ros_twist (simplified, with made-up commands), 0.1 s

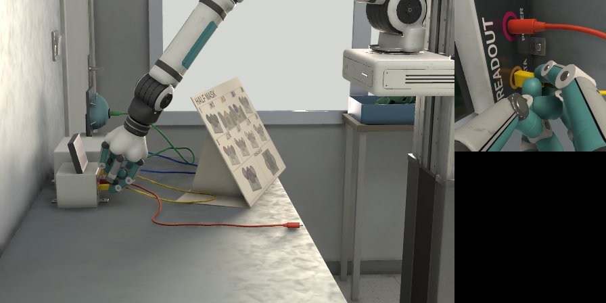R 765 108 53, 45 -15 -88, -43 83 -36, 23, tips 0 31 90, 17 -2 149, 9 13 148, 8 -8 129, 18 4 106. Base. Camera 617 1827 515, -8 -97 -22, -100 8 1

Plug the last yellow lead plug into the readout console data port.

twist: {linear: {x: 0.031, y: 0.004, z: 0.005}, angular: {x: 0.00, y: 0.00, z: 0.00}}
gripper: {position: 0.010}
thumb: {thumb_x: 0.000, thumb_y: 0.000, thumb_z: 0.000}
index: {index_x: 0.000, index_y: 0.000, index_z: 0.000}
middle: {middle_x: 0.000, middle_y: 0.000, middle_z: 0.000}
ring: {ring_x: 0.000, ring_y: 0.000, ring_z: 0.000}
little: {little_x: 0.000, little_y: 0.000, little_z: 0.000}
cmd_vel: {linear: {x: 0.000, y: 0.000}, angular: {z: 0.00}}
